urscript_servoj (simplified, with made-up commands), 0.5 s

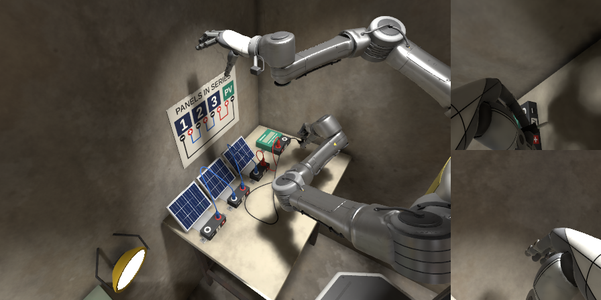R joints 113 29 -87 82 27 -54 89, 787 161 595, 73 17 -66, 61 28 74, 104, tips 9 -10 133, 25 112 135, 7 113 135, -11 113 131. L joints 63 5 -71 86 18 -77 32, 643 -181 106, 35 29 -89, -63 78 1, 0, tips 18 -39 122, 19 -62 123, 7 -49 68, -11 -46 60. Torso joints 738. Base. Camera 124 628 915, 61 -43 -66, -64 -76 -10
right: servoj([1.9671, 0.5060, -1.5234, 1.4249, 0.4799, -0.9482, 1.5466])
right: rq_move(0)
right: set_thumb([0.009, -0.010, 0.133])
right: set_index([0.025, 0.112, 0.135])
right: set_middle([0.007, 0.113, 0.135])
right: set_ring([-0.011, 0.113, 0.131])
left: servoj([1.0997, 0.0906, -1.2455, 1.4965, 0.3206, -1.3452, 0.5514])
left: rq_move(255)
left: set_thumb([0.018, -0.039, 0.122])
left: set_index([0.019, -0.062, 0.123])
left: set_middle([0.007, -0.049, 0.068])
left: set_ring([-0.011, -0.046, 0.060])
set_torso([0.738])
set_base([0.000, 0.000, 0.0000])

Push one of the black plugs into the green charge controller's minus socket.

left: servoj([1.1703, 0.0739, -1.3828, 1.3343, 0.2013, -1.0836, 0.3810])
left: rq_move(254)
left: set_thumb([0.019, -0.059, 0.112])
left: set_index([0.023, -0.043, 0.112])
left: set_middle([0.007, -0.048, 0.067])
left: set_ring([-0.011, -0.045, 0.061])
set_base([0.000, 0.000, 0.0002])
